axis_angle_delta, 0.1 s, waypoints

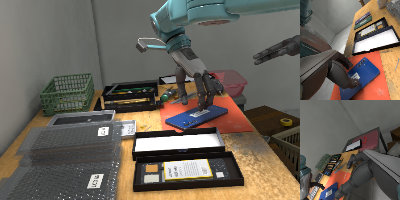R 447 -24 122, 43 87 -24, 82 -49 -30, 96, tips 15 -12 123, 21 106 124, 4 106 125. L 524 229 47, -1 1 -100, 99 -16 -2, 45, tips 15 -17 124, 21 -77 126, 4 -77 125. Camera 41 855 330, 67 -66 -32, -72 -69 -8

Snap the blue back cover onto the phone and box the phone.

right position: 0.0 0.0 0.0; rotation: -0.61 -0.64 -0.46 0.1
left position: -0.4 -1.2 0.0; rotation: 0.92 -0.38 0.10 0.6; gripper: 4.5; thumb: 0.0 0.0 0.0; index: 0.0 0.0 0.0; middle: 0.0 0.0 0.0
